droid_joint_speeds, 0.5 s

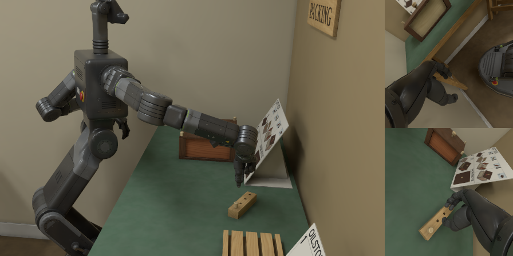R joints 65 89 -82 63 137 -73 -95, 331 -606 112, 0 0 -100, 55 83 0, 27, tips 14 26 124, 24 68 125, 6 68 125, -10 40 66, -21 39 59. L joints -45 14 39 129 69 -79 -66, 145 336 -16, 0 0 -100, -71 71 0, 51, tips 15 -14 125, 24 -79 126, 6 -80 126, -10 -41 66, -22 -39 59. Torso joints 339. Base. Camera -396 -1778 766, 40 86 -32, 91 -41 3

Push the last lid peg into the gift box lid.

[-0.18, -0.09, -0.09, -0.36, 0.21, -0.09, -0.40, 0.72, 0.000, 0.000, 0.000, 0.000, 0.000, 0.000, 0.000, 0.000, 0.000, 0.000, 0.000, 0.000, 0.000, 0.000, 0.000, 0.00, 0.00, 0.00, 0.00, 0.00, 0.00, 0.00, 0.47, 0.000, 0.000, 0.000, 0.000, 0.000, 0.000, 0.000, 0.000, 0.000, 0.000, 0.000, 0.000, 0.000, 0.000, 0.000, 0.000, 0.000, 0.000, 0.000]
